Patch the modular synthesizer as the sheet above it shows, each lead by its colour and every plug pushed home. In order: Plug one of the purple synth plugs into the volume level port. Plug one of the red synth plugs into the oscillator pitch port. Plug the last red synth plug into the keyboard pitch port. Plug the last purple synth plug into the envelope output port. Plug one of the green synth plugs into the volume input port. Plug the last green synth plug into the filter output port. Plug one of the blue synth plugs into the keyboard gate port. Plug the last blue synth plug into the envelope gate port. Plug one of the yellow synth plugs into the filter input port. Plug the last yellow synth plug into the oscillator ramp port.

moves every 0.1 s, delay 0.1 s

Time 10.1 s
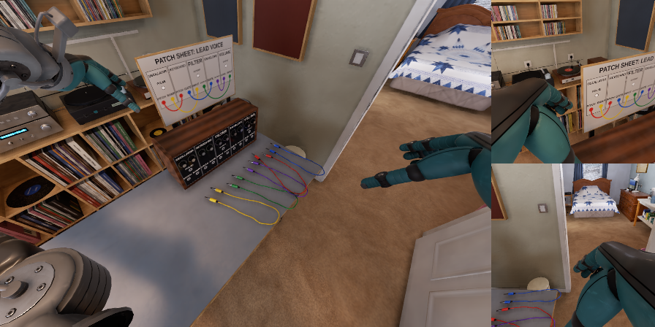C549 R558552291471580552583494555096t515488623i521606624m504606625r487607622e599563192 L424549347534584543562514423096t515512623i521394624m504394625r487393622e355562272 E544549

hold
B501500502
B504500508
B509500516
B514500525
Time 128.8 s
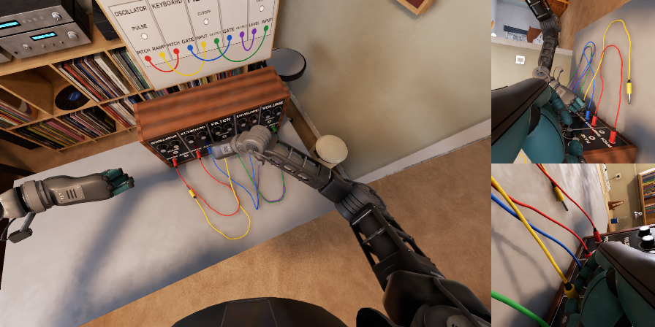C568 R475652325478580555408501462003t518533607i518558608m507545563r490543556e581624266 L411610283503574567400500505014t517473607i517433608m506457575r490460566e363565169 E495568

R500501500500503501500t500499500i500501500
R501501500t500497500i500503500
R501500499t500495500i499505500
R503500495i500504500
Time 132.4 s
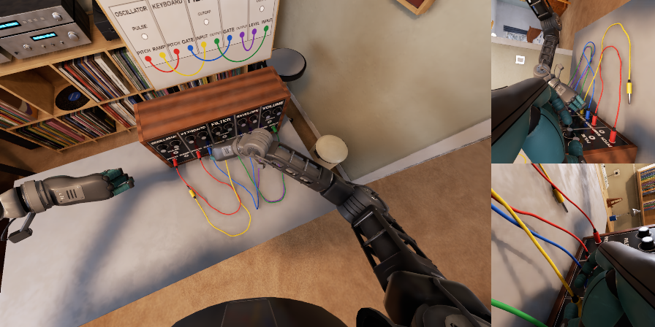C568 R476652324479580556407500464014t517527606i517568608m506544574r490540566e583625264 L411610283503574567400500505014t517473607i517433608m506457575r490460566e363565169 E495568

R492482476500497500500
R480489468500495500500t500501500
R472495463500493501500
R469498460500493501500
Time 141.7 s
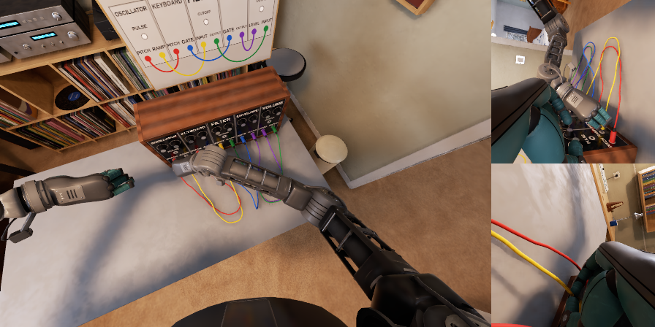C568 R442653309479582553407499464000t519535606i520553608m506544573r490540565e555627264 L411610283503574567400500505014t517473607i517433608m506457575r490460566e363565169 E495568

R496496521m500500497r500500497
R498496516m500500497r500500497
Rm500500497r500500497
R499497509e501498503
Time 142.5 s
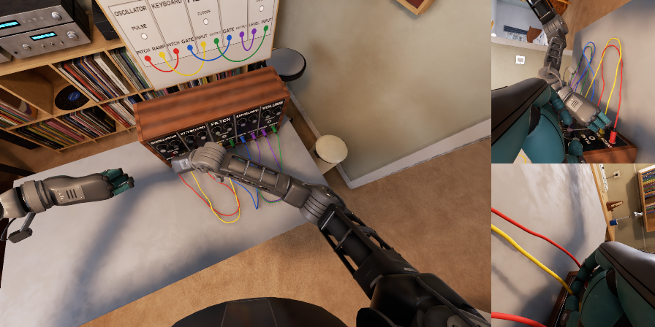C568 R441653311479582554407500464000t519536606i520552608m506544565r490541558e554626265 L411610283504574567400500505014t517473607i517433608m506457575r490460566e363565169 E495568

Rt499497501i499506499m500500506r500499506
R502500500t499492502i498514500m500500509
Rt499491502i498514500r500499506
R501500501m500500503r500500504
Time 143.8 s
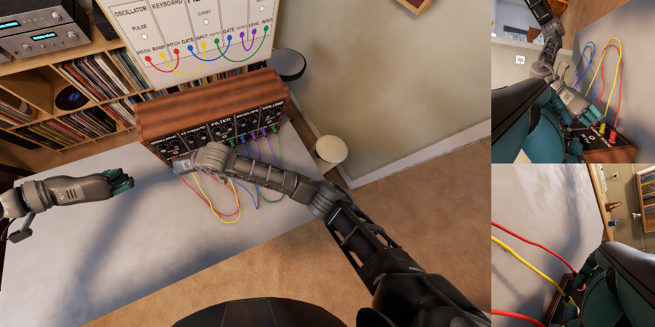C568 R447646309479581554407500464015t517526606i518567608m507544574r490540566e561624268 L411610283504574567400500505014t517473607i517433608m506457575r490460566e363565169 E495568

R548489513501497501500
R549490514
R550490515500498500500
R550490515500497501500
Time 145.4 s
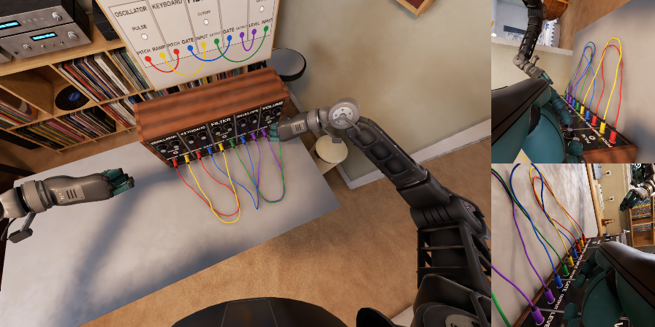C568 R530628332467576556413499450014t517527606i518567608m507544574r490540566e620605253 L411610283504574567400500505014t517473607i517433608m506457575r490460566e363565169 E495568

R550490515501498500500
R549490515501497501500
R546490514
R537492511501498500500
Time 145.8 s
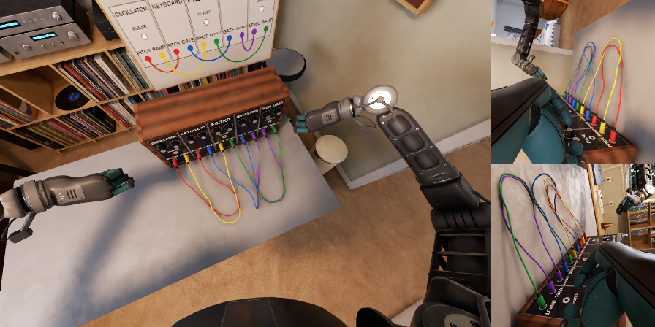C568 R551623338465575556415499447014t517527606i518567608m507544574r490540566e626600249 L411610283504574567400500505014t517473607i517433608m506457575r490460566e363565169 E495568

R527494508
R514497504
R505499501500500500500
hold
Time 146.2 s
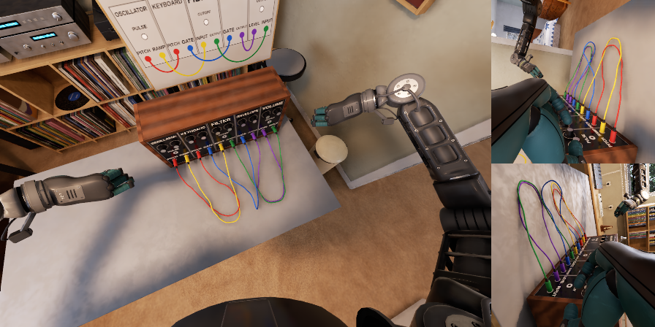C568 R563620341463574556416500445014t517527606i518567608m507544574r490540566e627598249 L411610283504574567400500505014t517473607i517433608m506457575r490460566e363565169 E495568

hold
hold
hold
hold
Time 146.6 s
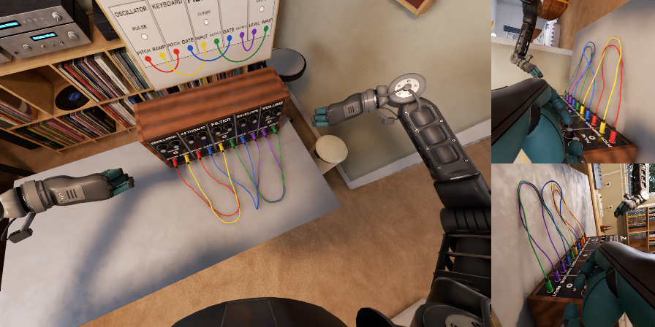C568 R563620341463574556416500445014t517527606i518567608m507544574r490540566e627598249 L411610283503574567400500505014t517473607i517433608m506457575r490460566e363565169 E495568

hold
hold
hold
hold
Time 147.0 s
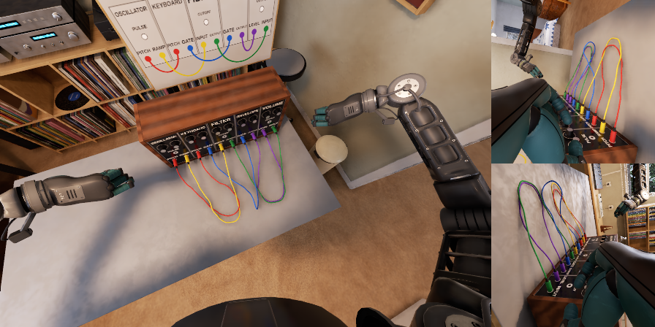C568 R563620341463574556416500445014t517527606i518567608m507544574r490540566e627598249 L411610283503574567400500505014t517473607i517433608m506457575r490460566e363565169 E495568

done
